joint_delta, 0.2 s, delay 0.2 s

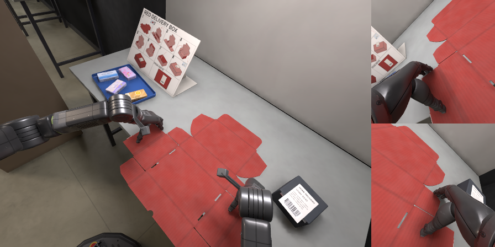R joints 56 27 -50 79 34 -75 37, 611 -176 19, -7 0 -100, 100 0 -7, 96, tips 15 -12 123, 21 106 124, 5 107 126, -13 107 122, -28 104 102. L joints 42 38 -37 98 35 -80 34, 537 240 19, -8 0 -100, -100 1 8, 96, tips 15 12 123, 21 -106 124, 4 -107 125, -13 -107 122, -28 -104 102. Torso joints 298. Base. Camera 295 -118 635, 50 38 -78, 71 -70 11

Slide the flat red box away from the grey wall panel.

R500509493512510493507500t500500500i500499500m499497500r500500500l500500500 L496504502509506492503500t500500500i500500500m500504500 B500500500
